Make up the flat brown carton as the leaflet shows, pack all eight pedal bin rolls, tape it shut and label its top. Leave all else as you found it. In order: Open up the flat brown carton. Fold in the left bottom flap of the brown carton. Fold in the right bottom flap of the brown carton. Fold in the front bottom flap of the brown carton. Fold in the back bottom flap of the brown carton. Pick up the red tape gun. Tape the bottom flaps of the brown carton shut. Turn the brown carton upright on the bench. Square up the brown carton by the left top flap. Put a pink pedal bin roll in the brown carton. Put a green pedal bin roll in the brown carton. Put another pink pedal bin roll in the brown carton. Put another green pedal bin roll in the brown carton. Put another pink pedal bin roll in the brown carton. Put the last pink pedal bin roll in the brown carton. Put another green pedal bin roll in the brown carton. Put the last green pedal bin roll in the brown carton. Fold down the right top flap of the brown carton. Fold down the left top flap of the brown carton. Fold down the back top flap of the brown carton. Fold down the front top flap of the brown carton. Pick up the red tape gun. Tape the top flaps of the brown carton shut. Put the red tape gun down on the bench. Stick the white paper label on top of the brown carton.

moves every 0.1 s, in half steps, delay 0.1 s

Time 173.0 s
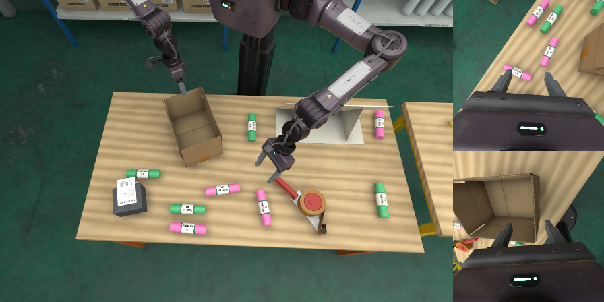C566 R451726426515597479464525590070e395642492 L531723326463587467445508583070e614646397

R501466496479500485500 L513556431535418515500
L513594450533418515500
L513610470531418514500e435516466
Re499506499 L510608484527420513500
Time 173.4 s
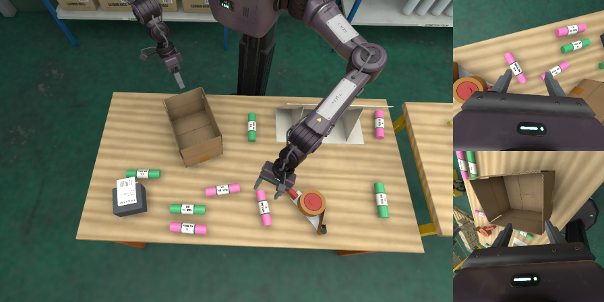C566 R451720425525591466467541585070e392643509 L533738312472592472407482533070e601650387

L506594491521428510500
L504574501517444506500
L500532503507472504500
hold
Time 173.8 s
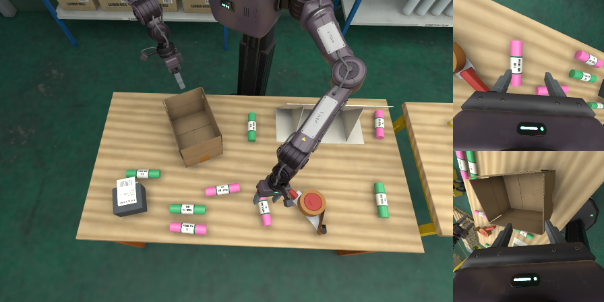C566 R451720425525591466467541585070e392644509 L534756310479595476405475484070e589656382

L503498503
hold
hold
hold
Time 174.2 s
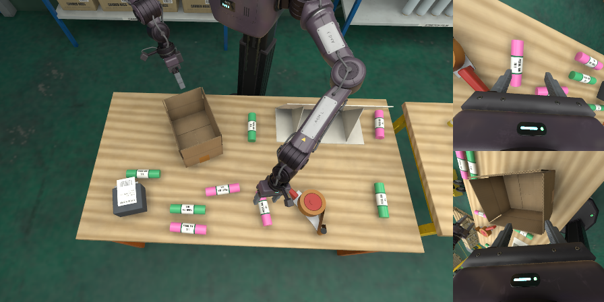C566 R451720425525591466467541585070e392644509 L535757310479594475405474483070e589657383

L501498501
hold
R500498503
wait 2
L506534500500500500497
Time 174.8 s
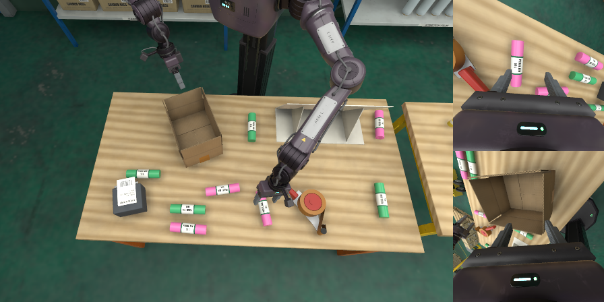C566 R451720425525591466467541585070e392644509 L535757310479594475405474483070e589657383

L513572499
L513594499
L510598499499502499497
L506582503
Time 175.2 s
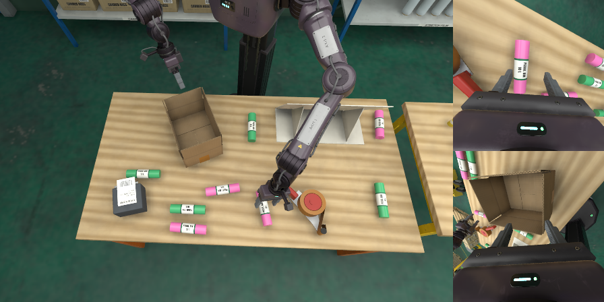C566 R451720425525591466467541585070e392644509 L537770309479595475405474483067e584664382

L501556504499500501497
L501526504
L501504504499500499497
hold
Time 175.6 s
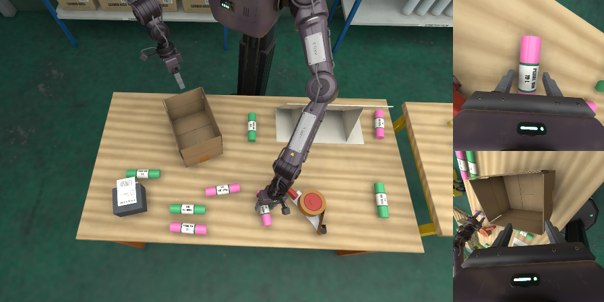C566 R451720425525591466467541585070e392644509 L537784309478594475405474484061e576673383

L500498503500500500497
hold
L500498503500500500497
hold
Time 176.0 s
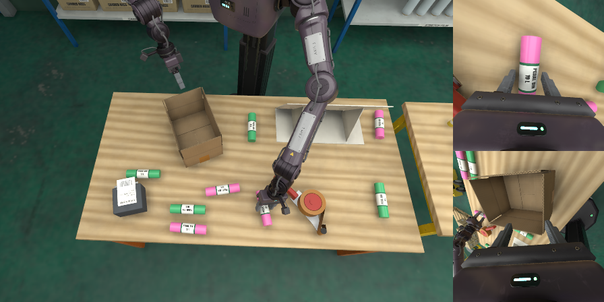C566 R451720425525591466467541585070e392644509 L538784309479595475405474484055e576673383

L500498503500500500497
hold
L501496504500500500497
hold
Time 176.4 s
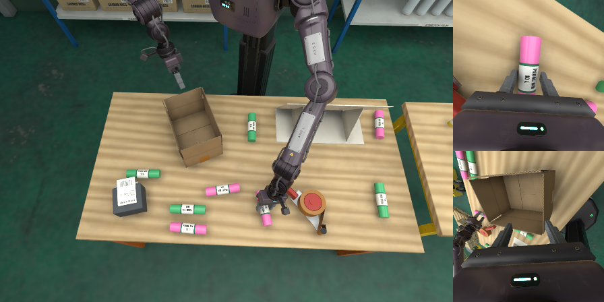C566 R451720425525591466467541585070e392644509 L537784309479595475405474484049e575673383

L500496503500500500497
hold
L500498503499500501497
hold
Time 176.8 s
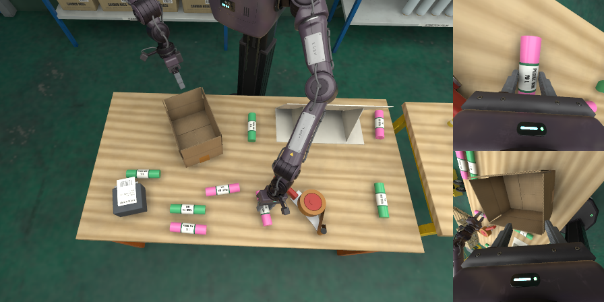C566 R451720425525591466467541585070e392644509 L537784309479595476405474484043e575673383

L501498504500500500497
hold
R497496500 L500492503
R483486480494504500500 L500466503
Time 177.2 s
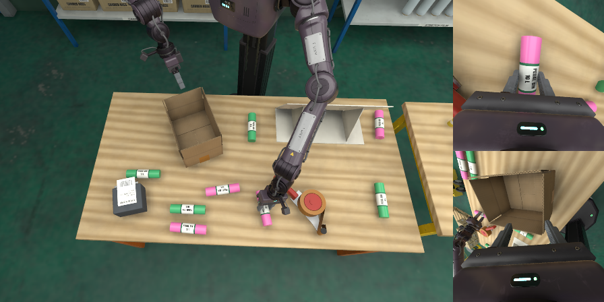C566 R451720425525591466467541585070e392644509 L537784309478594475405474484039e576673384

R466472458490508501500 L499434504500502500500
R450458439487512501500 L489402517501512499500
R440448427486512503500 L479380533504522499500e544426493
R433444422483512503500 L469372543506530497500
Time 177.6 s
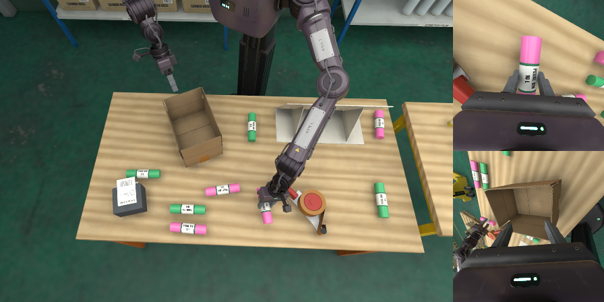C566 R444714416522589459472546584070e392643509 L536771310478595477404475488039e584665383

R436446425483514503500 L463376551506532497500
R446454435484512504500 L456380558507534499500
R459464451489508503500e503486480 L451388567507534499500
R477480475493504501500 L437408581506534500500
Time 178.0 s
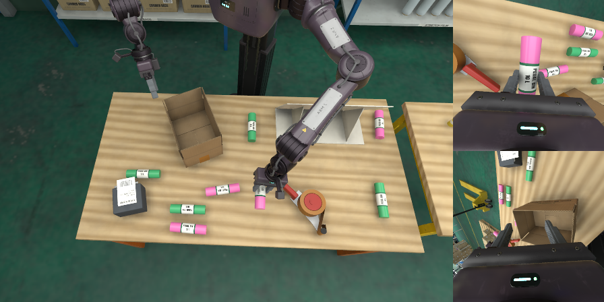C566 R430703399515584448478555581070e392641505 L529744321475596486403476510039e593650383

L427432596507534501500e489470497
R499498504 L418458605506534503500
L413480611506534503500
L413492613506534503500
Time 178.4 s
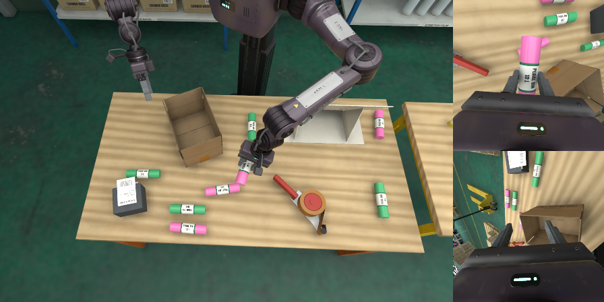C566 R427700395514582445479557579070e393639504 L513729340472596496409475533039e593644383

L413494611506534506500
L415496611506534506500
Re501500496 L417494612504532507500e442500485
L417494612504532507500
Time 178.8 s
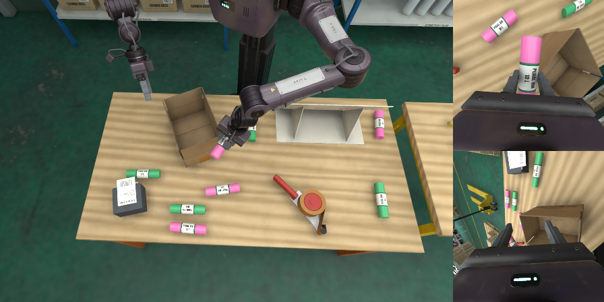C566 R427701395514582445479557580070e393639504 L494728365470595508422471555039e585645380

L415492611503532508500
L415494611504532510500
L415496611504532510500
L415494608503532511500e414508496
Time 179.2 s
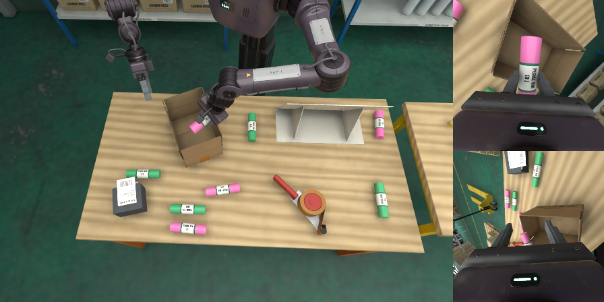C566 R427701396514582445479557579070e393639505 L475727390468593518439465571039e570646377

L420496606503532511500e414508505
L431496592503526511500e425510507
L448496572503520508500
L475498540501512504500
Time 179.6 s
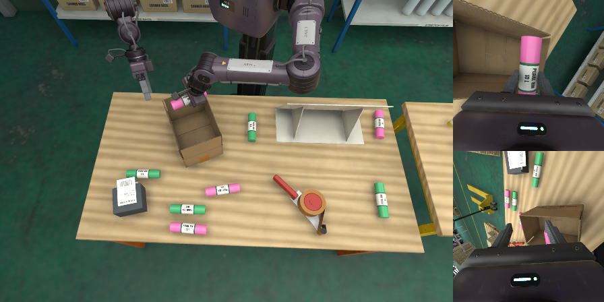C566 R426701396514582445479557579070e393639505 L456726413466590528461459582039e552648378

hold
L504498499
hold
hold
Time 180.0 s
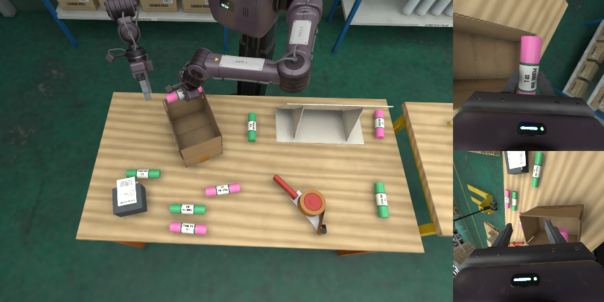C566 R427701396514582445479557579070e393639504 L453726418466589531466458584039e548649379

hold
L504498501
R504498501
R506498500 L506498500
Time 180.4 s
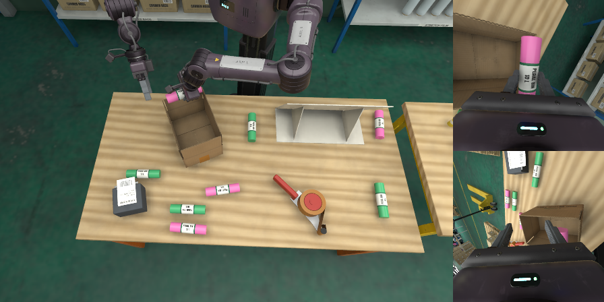C566 R427701396514582445479557579070e393639505 L453726418466589531466458584039e548649379

hold
hold
hold
L500534500
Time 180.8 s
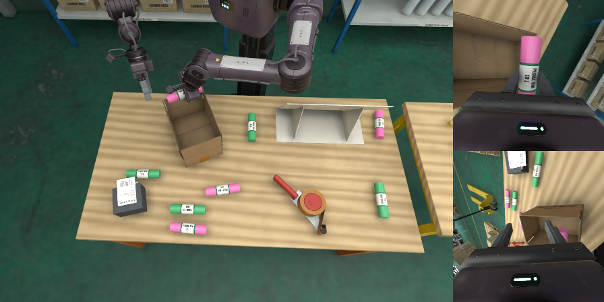C566 R427701396514582445479557579070e393639504 L453726417466589531466458584039e548649379

L499572499500502500500
L499600499500504500500
L500616497499504501500
L503626500
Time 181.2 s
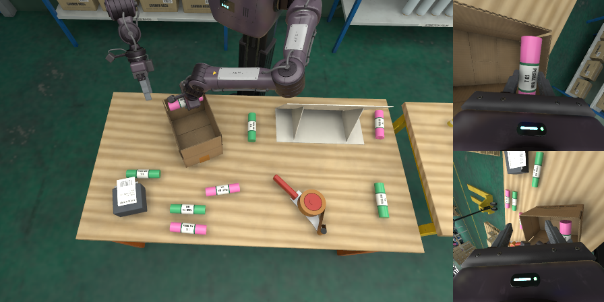C566 R427701396514582445479557579070e393639504 L452744417467589531467458585039e545656380

L504626501
L504618501
L503604500e475550528
L503578500
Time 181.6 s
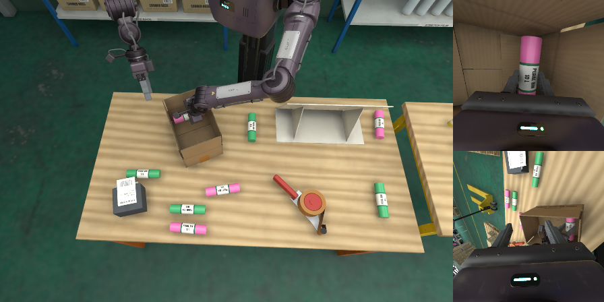C566 R427701396514582445479557579070e393639504 L452772417467589531468458585039e541670385

L503552500500500500510
L504526501
hold
hold
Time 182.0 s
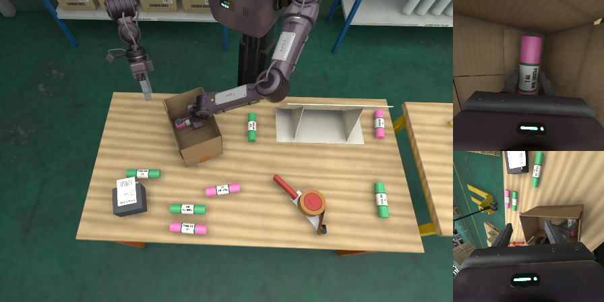C566 R427701396514582445479557579070e393639504 L452781417466589532468458585048e537676389

L506500497
L506484497
L504460499
L501430501
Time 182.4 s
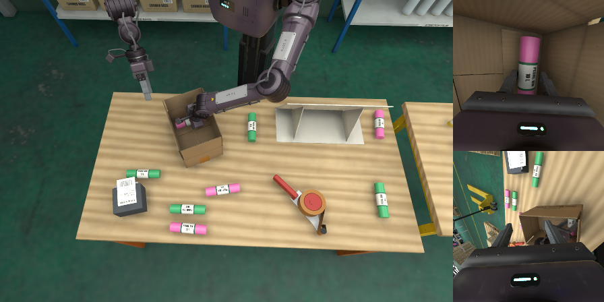C566 R427701396514582445479557579070e393639504 L453779417467589531468458585049e538676388

L501408501
L503390503
L503378500
L503372497497500500500
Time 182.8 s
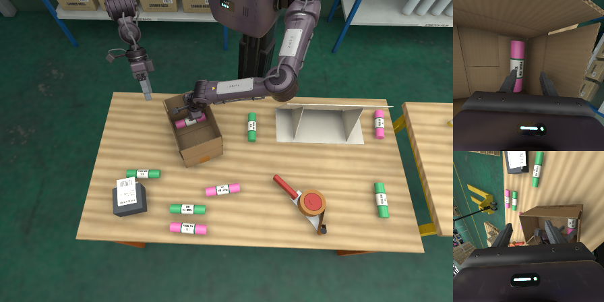C566 R427701396514582445479557579070e393639504 L452757417466589531468458585049e542666383

L507376490493502499521e513426484
L521398459486504497500
L537424424480506497500
L549456397479506496500
